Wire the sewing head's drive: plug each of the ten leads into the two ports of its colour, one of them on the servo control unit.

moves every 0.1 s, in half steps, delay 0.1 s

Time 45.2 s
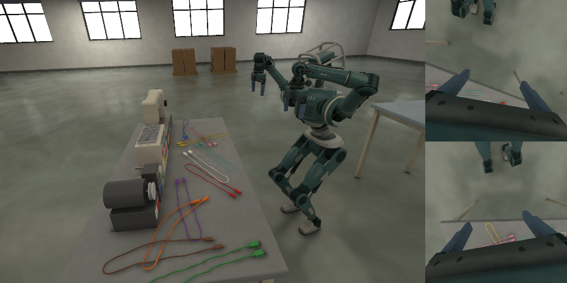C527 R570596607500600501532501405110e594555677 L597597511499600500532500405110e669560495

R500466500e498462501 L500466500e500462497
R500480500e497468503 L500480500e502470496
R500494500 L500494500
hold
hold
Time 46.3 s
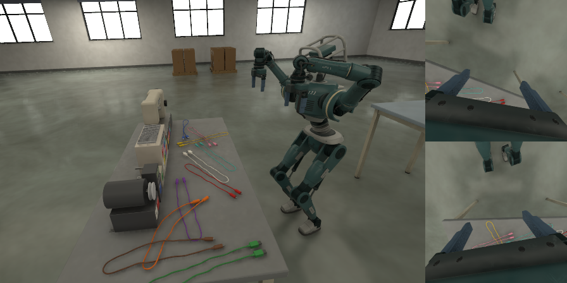C527 R570591607500600501532501405110e593549678 L597592510498600499532499405110e669554495

L501492480489504509500
L502490475488504513500
L502486469485504516500
L502482463479504519500
L503476460476504521500
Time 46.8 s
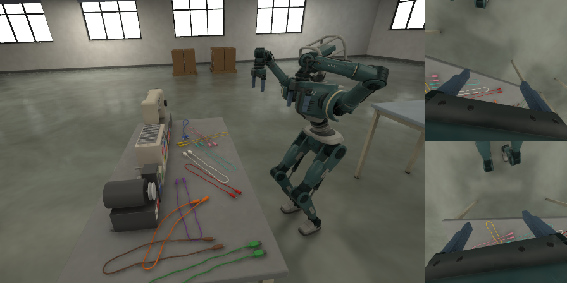C527 R570591607500600501532501405110e593549678 L598590503486598487529491405110e675555494

L503472458474506525500
L503466455471508528500
L503458452467510529500
L504450454464510532500
L506442458461510534500
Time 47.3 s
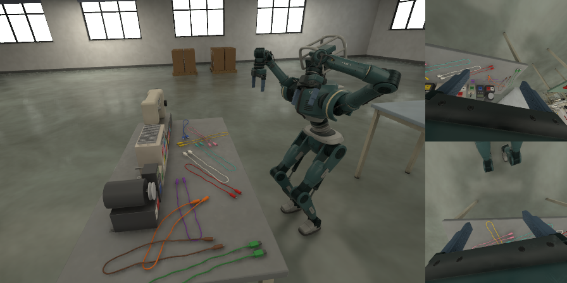C527 R570591607500600501532501405110e593549678 L598580491460584463527472408110e686559491

L505434461458510537500
L502426463456508538500
L498420470456508541500
L490416477455508545500e533528492
L482416486457510548500e531522496
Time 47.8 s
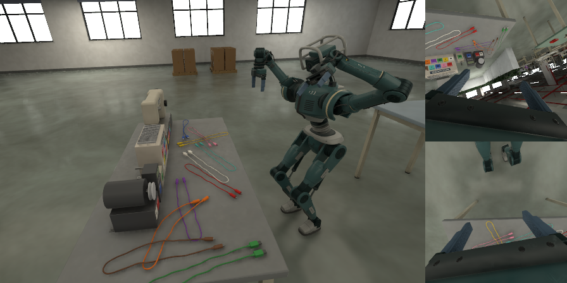C527 R570591607500600501532501405110e593549678 L599560482431543442534448421110e698568487

L476418500460516548500e526518499
L474422515459522547500e523518499
L472430532458528543500e521516500
L477442552457534536500e517514501
L481458570456538528500e518516500
